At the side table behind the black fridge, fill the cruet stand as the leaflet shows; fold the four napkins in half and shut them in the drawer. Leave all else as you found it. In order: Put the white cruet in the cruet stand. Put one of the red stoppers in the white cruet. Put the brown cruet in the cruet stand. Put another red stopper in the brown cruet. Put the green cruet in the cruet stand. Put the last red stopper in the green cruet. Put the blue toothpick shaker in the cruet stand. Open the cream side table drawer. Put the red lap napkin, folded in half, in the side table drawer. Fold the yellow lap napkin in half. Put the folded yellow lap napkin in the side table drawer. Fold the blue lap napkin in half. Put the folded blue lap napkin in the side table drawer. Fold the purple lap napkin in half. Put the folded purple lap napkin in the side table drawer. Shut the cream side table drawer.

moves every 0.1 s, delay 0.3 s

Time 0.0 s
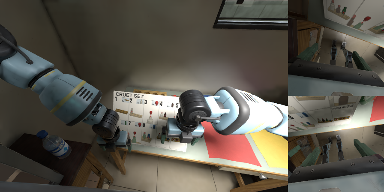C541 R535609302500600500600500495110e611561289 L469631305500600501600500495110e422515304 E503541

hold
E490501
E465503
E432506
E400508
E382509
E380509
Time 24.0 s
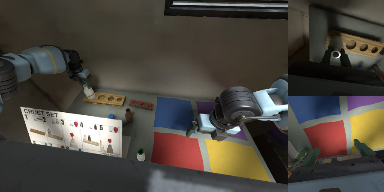C547 R561609293500600500599500487110e629527266 L403623381500600500599500486027e398545308 E508548

hold
hold
hold
hold
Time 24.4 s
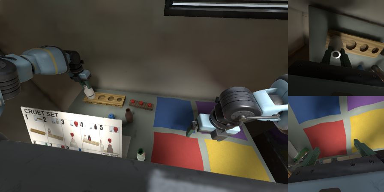C547 R561609293500600500599500487110e629527267 L404623381500600500599500486027e398545308 E508548

hold
L499501500
L499503500
hold
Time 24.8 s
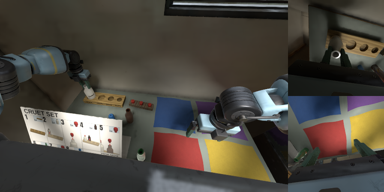C547 R561609293500600500599500487110e629527266 L403623381500600500599500487027e398545308 E508548

hold
hold
L500500500
hold
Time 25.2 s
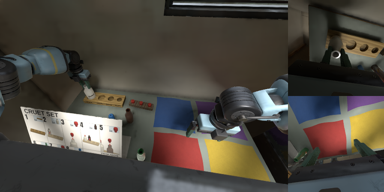C547 R561609293500600500599500487110e629527267 L403623381500600500599500487027e398545308 E508548

hold
hold
L500500500500500500521
hold
hold
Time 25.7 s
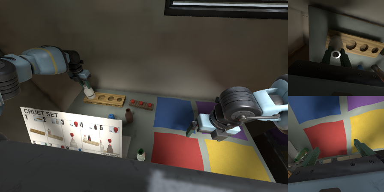C547 R561609293500600500599500487110e629527266 L403623381500600500599500487027e398545308 E508548

hold
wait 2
L500496500
L500490499501500500500
L500480499
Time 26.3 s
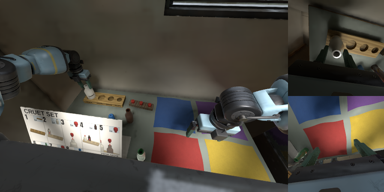C547 R561609293500600500599500487110e629527266 L403623381500600500599500487048e398545308 E508548

L503473499
L516473497500501501500
L530479495
L540490494500500500500e506487502
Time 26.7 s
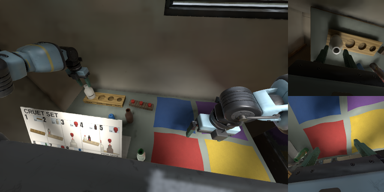C547 R561609293500600500599500487110e629527266 L404615381500600501599500487048e396541306 E508548

L545499493e510490504
L546503492e513494507
L546504492e514497507
L546504492e517498509
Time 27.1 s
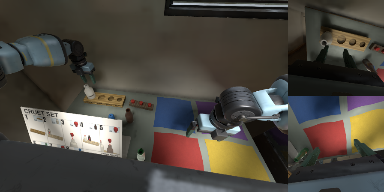C547 R561609293500600500599500487110e629527267 L420610379499600501599501486048e398535307 E508548

L547504492e520498509
L547504493e522499509
L546506493e524501510
L545510493e525504510
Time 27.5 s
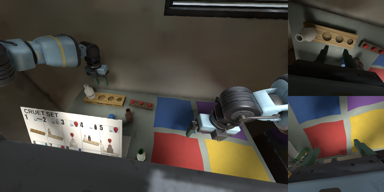C547 R561609293500600500599500487110e629527267 L440612376499600501599501486048e405534311 E508548

L545512493e527506510
L544516493e529508509
L542518494e531511509
L541521495e532513507
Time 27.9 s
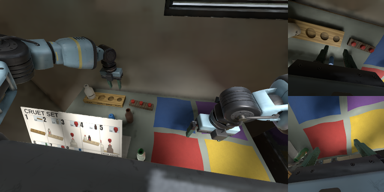C547 R561609293500600500599500487110e629527267 L461615373499600501599501486048e416535315 E508548

L537524495500500500497
L524527497
L510529499
L501524500
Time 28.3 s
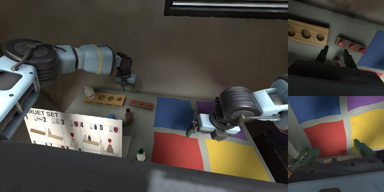C547 R561609293500600500599500487110e629527267 L478625371499600501599501486045e430541318 E508548

L500516500
L500507500
L500502500
hold
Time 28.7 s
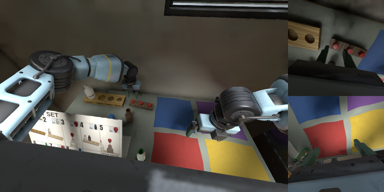C547 R561609293500600500599500487110e629527267 L481635370499600501599501486045e434548318 E508548

L499500500
hold
hold
L500510500499500500497
L500520500
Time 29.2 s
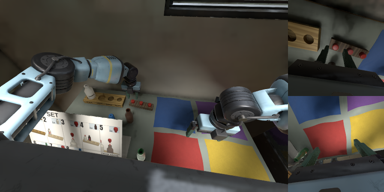C547 R561609293500600500599500487110e629527267 L481635370499600501599501486045e434548318 E508548

L500526499499499499500e507515500
L500522500
L499513499500500500500
L500504500
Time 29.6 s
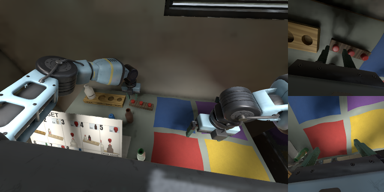C547 R561609293500600500599500487110e629527267 L481641370500600500599500486042e436553318 E508548

hold
hold
L500503499500500500460
L500503499500500500460
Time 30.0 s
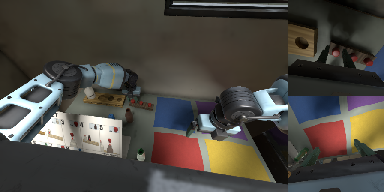C547 R561609293500600500599500487110e629527267 L481645370500600500599500487042e437555318 E508548

L500503499499500499464
hold
hold
hold
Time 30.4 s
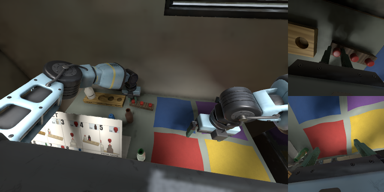C547 R561609293500600500599500487110e629527267 L481645370500600500599500487023e437555318 E508548

L499494499
L499486499
L500479501
L500480500500501501500
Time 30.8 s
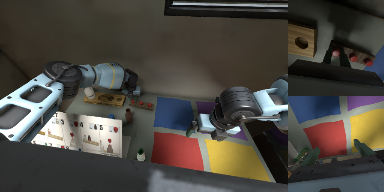C547 R561609293500600500599500487110e629527266 L481644369500600500599500487023e436554318 E508548

L500488500
L500496501500500500500
hold
hold
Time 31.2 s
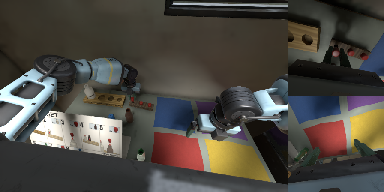C547 R561609293500600500599500487110e629527266 L481637370500600500599500486023e434549318 E508548

L500495499
L499488499
L498479500
L497472501e494480499
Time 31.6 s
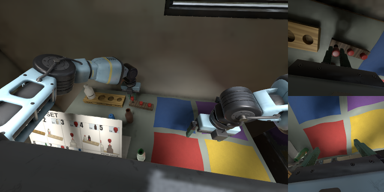C547 R561609293500600500599500487110e629527266 L481636370500600500599500486023e434549318 E508548

L495464501e491474498
L490459501
L480463502
L471467505500500500500
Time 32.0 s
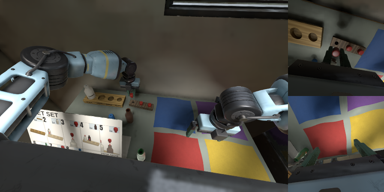C547 R561609293500600500599500487110e629527266 L479624370500600500599500486023e430541318 E508548

L464475506
L460481507e474488492
L458484507
L458484507
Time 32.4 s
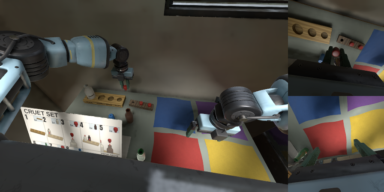C547 R561609293500600500599500487110e629527266 L468610372500600500599500486023e420533315 E508548

L458484507
L458484507
L458486507e482494491
L457489507
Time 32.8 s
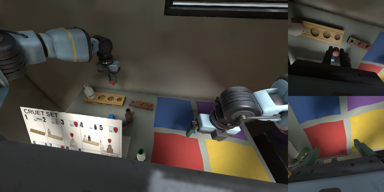C547 R561609293500600500599500487110e629527266 L449602374500600500599500486023e408530311 E508548

L456493507
L455497508
L455499508501500500500
L456501508e490503495
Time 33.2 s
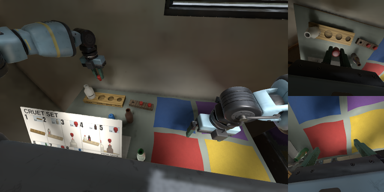C547 R561609293500600500599500487110e629527266 L430597377500600500599500486023e400529307 E508548

L461502506
L469501505
L477502504
L485501503
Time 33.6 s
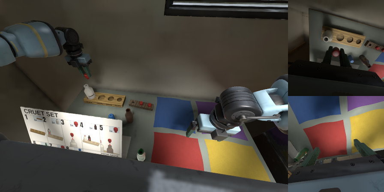C547 R561609293500600500599500487110e629527266 L411597380501600500599499486023e396531305 E508548

L493500501
hold
hold
hold
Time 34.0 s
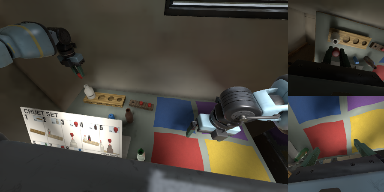C547 R561609293500600500599500487110e629527266 L404598381500600500599500486023e395533305 E508548

hold
L501504501
L501508501
L500515500
L500519501
L500522501
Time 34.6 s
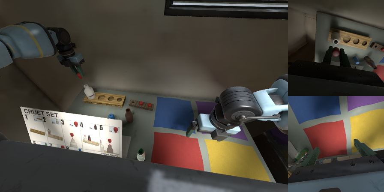C547 R561609293500600500599500487110e629527267 L404599381500600500599500486023e395534306 E508548

L500521501
L500517500
L500510500
L500505500
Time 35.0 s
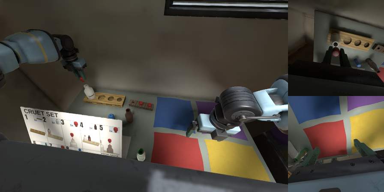C547 R561609293500600500599500487110e629527266 L404607382500600500599500486023e396538306 E508548

hold
hold
hold
hold
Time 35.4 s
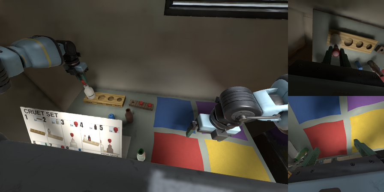C547 R561609293500600500599500487110e629527266 L404611382500600500599500486023e396540307 E508548

L500500500
L500501500
L500502500
L500503500
L500503500
L500503500e503498501
L500503500e503498502
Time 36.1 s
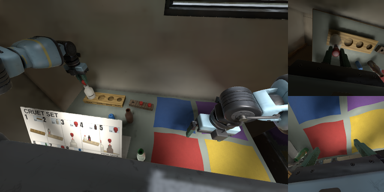C547 R561609293500600500599500487110e629527266 L404612382500600500599500486023e396540307 E508548

L500503500
L500505499
L499503500
L499503500
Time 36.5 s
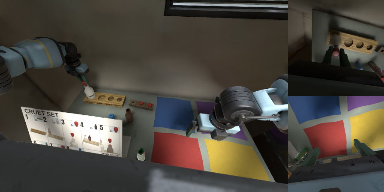C547 R561609293500600500599500487110e629527267 L404614382500600500599500486023e397540307 E508548

L500504500
L500503500
L500503500
L500503500
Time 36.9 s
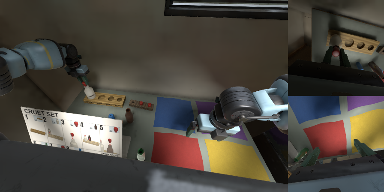C547 R561609293500600500599500487110e629527267 L404615382500600500599500486023e397541307 E508548

L500503500
L500503500
L500503500
L500504500
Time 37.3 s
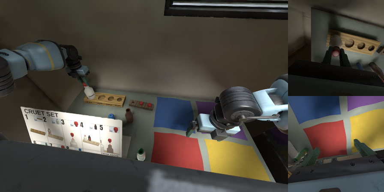C547 R561609293500600500599500487110e629527267 L404617382500600500599500486023e397542307 E508548

L500504500
L500505500
L500506500
L500507500
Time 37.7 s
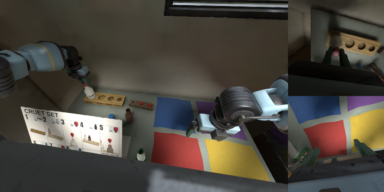C547 R561609294500600500599500487110e629527267 L404618382500600500599500486023e397543308 E508548

L500508500
hold
L500501501
hold
L500501500
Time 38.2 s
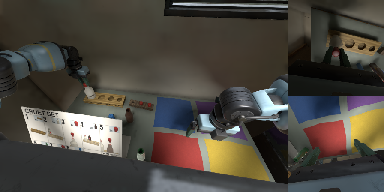C547 R561609294500600500599500487110e629527267 L403618382500600500599500486023e398543308 E508548

L501501499500500500500
hold
L500501500
L500502500
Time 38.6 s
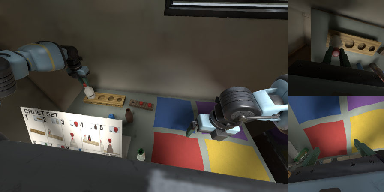C547 R561609293500600500599500487110e629527267 L404617382500600500599500486023e397543308 E508548

L501503499
L501505500
L500507500
L501509499
L501511499
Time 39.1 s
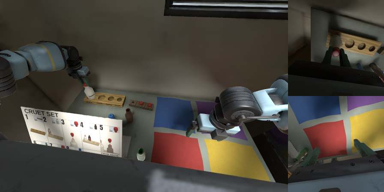C547 R561609294500600500599500487110e629527267 L404618382499600500599501486023e398543308 E508548

L500512500
hold
hold
hold
